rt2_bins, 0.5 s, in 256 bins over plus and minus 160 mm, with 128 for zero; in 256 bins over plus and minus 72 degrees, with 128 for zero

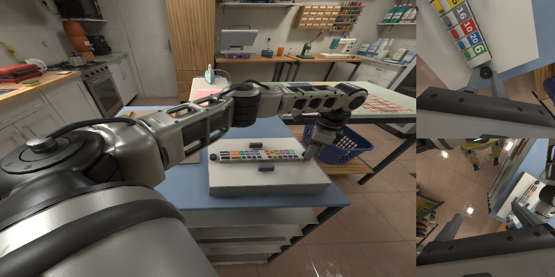R 279 -42 443, 0 0 -100, 0 100 0, 110. L 593 85 75, 0 0 -100, 98 21 0, 25. Base. Head 48 39. Camera 97 64 427, 52 58 -63, 74 -67 0

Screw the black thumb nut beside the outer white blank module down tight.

0 128 128 128 128 128 128 0 129 129 128 128 128 171 163 128 128 128 128 128
